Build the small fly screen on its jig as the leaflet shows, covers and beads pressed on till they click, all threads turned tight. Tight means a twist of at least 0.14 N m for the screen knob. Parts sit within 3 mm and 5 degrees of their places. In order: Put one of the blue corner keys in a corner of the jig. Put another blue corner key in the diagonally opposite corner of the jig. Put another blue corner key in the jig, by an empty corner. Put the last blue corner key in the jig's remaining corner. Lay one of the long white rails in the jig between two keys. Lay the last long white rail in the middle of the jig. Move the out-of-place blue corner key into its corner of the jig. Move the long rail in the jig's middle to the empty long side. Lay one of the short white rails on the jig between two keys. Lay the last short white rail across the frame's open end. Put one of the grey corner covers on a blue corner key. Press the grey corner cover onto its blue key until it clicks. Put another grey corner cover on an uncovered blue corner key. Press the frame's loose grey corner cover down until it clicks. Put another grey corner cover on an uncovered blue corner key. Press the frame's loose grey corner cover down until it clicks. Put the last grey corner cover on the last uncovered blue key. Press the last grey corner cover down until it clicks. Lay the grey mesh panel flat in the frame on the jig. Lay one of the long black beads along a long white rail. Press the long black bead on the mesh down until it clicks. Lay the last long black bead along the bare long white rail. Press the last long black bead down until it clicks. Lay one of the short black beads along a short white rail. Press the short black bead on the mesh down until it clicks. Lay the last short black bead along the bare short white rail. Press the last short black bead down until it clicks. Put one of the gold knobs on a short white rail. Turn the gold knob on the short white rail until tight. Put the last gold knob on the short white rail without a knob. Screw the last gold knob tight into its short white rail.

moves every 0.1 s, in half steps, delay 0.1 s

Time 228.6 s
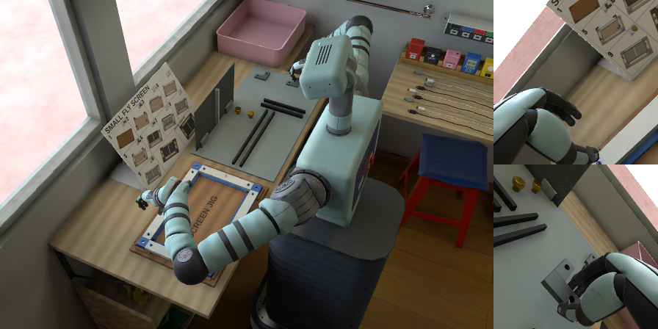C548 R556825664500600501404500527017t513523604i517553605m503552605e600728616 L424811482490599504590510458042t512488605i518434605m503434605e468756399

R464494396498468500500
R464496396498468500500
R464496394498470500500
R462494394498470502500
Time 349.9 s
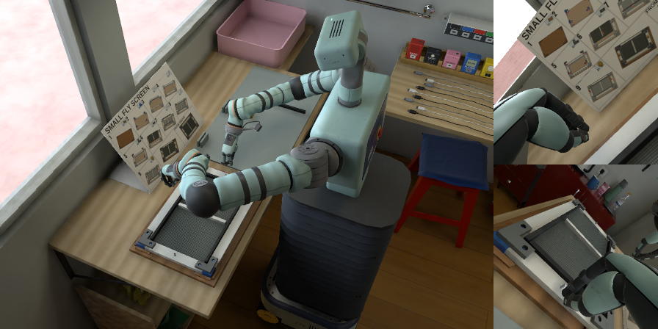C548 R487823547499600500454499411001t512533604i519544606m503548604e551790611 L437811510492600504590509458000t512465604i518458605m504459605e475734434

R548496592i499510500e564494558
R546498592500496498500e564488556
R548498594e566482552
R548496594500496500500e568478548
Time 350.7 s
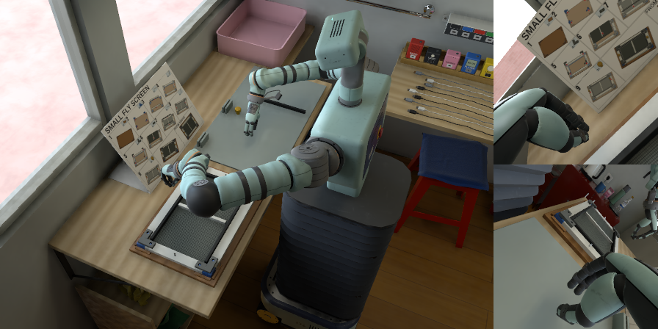C548 R506823585500600500458500409024t512521604i518558606m503558605e581784634 L437811510492600504590509458000t512465604i518458605m504459605e475734434

R548498590500496498500e558472524
R548498590
R546498592502498500500
R546498592502498500500
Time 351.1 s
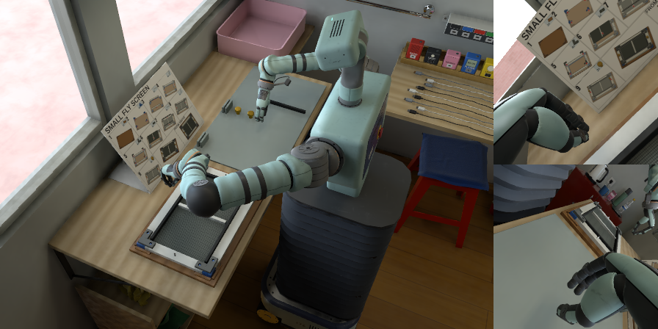C548 R517823605500600500460500408024t512521604i518558606m503558605e595777639 L437811510492600504590509458000t512465604i518458605m504459605e475734434

R546498590500496498500
R546498588500496498500
R546498586
R542502580502498500500
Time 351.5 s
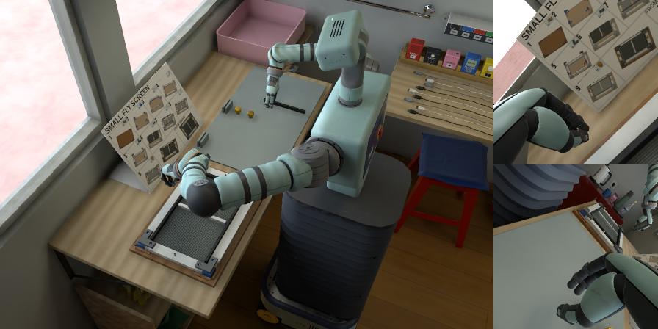C548 R528823628500600499462500407024t512521604i518558606m503558605e604770642 L437811510492600504590509458000t512465604i518458605m504459605e475734434

R536506568502496500500
R528514550
R518522530
R508518514
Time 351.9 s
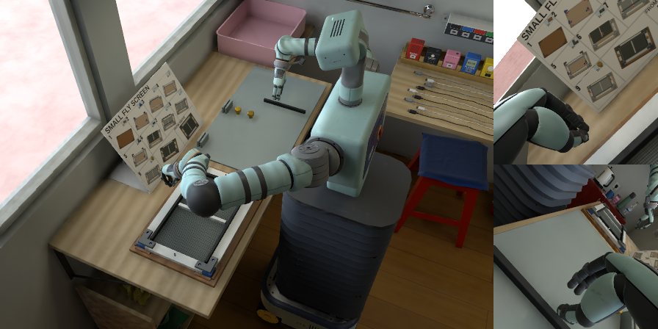C548 R535825641500600500464500407024t512521604i518558606m503558605e608768642 L437811510492600504590509458000t512465604i518458605m504459605e475734434

R504506502
hold
hold
hold
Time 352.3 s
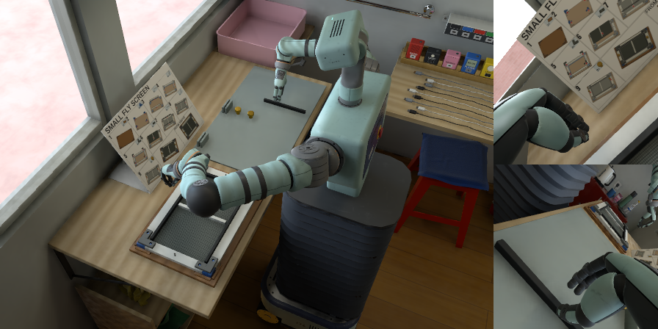C548 R536828643501600500464500407024t512521604i518558606m503558605e608769642 L437811510492600504590509458000t512465604i518458605m504459605e475734434

hold
hold
R500496498
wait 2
R504512494
R506526492500502502500
R504530494
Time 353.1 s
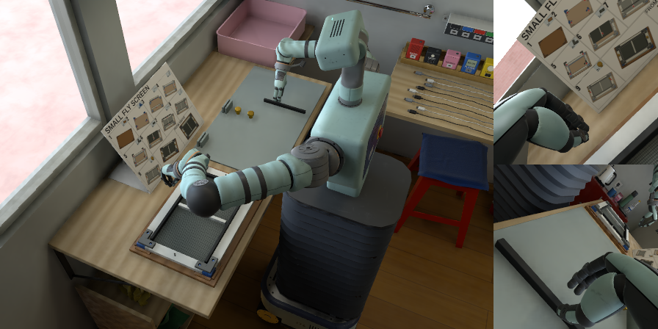C548 R536830642500600500464500407024t512521604i518558606m503558605e608770641 L437811510492600504590509458000t512465604i518458605m504459605e475734434

R504528496
R502524496
R502518498
hold
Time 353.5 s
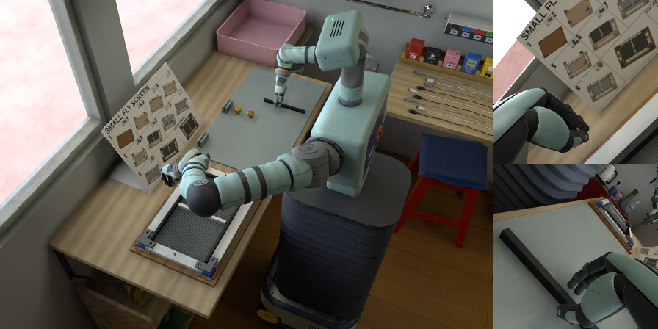C548 R536836642500600500463500407024t512521604i518558606m503558605e608774640 L437811510492600504590509458000t512465604i518458605m504459605e475734434

hold
hold
Rt500505500i500494500m500495500
hold
R500498498t500505500i500494500m500495500
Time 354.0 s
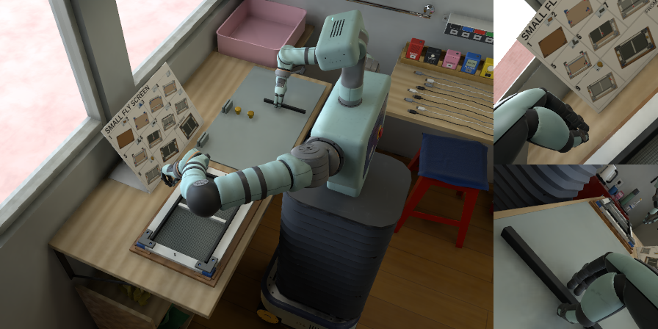C548 R536837642500600500463500407019t512523604i518555606m503556605e607774639 L437811510492600504590509458000t512465604i518458605m504459605e475734434

Rt500505500i500494500m500495500
Rt500504500i500494500m500495500
Rt500504500i500493500m500495500
Rt501500500i500497500m500495500
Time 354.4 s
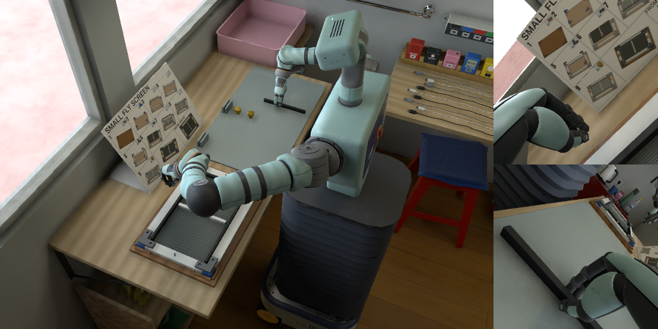C548 R536837642500600500463500407008t512528605i518549606m503550605e607775639 L437811510492600504590509458000t512465604i518458605m504459605e475734434

Ri500499499m500495500
Rt500502500i500498499m500499500
Rt500509498i500492498m500499499
Rt501515495i499489497m500498498
